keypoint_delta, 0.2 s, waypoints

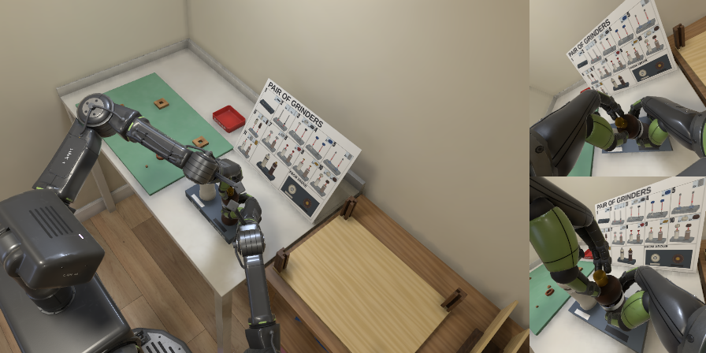R -26 1004 694, -60 61 51, 65 0 76, 41, tips 16 17 125, 24 73 125, 6 73 124, -10 43 56, -22 42 51. L -33 932 699, 0 100 0, -51 1 -86, 28, tips 15 -25 125, 24 -68 126, 6 -68 125, -10 -40 66, -22 -40 59. Base. Camera 1113, 6 78 63, 100 -7 0

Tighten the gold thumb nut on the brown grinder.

R500500500510500511490500488t502532492i498486497m501484494r500499500l501499501 L502500499522499498477499502t500500500i500500500m500500500r500500500l500501501 B500500500
